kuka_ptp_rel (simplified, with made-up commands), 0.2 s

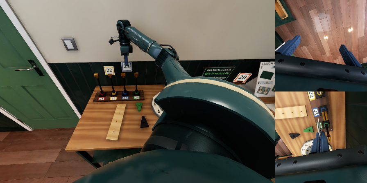R joints 87 58 -61 60 -105 112 -41, 508 -507 307, 0 1 -100, 64 -77 -1, 1. L joints -30 79 54 122 94 -115 32, 291 438 286, 0 0 -100, -12 99 0, 110. Torso joints 433. Base. Head -53 40. Camera 80 -68 570, 46 -61 -64, -80 -60 0

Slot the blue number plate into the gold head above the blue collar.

R: PTP_REL {A1 1.21, A2 -4.47, A3 -0.99, A4 -5.72, A5 -1.88, A6 -1.16, A7 -1.14}
R: GRIP(0.0)
L: PTP_REL {A1 0.04, A2 -0.06, A3 0.08, A4 0.12, A5 0.04, A6 -0.10, A7 0.08}
